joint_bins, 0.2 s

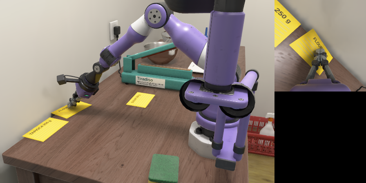R joints 6 47 91 0 2 125, 502 -50 18, 64 -7 -77, 57 -63 53, 0. Camera -10 692 436, 31 -87 -39, -94 -34 1

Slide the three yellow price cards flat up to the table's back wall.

128 128 128 127 128 128 4
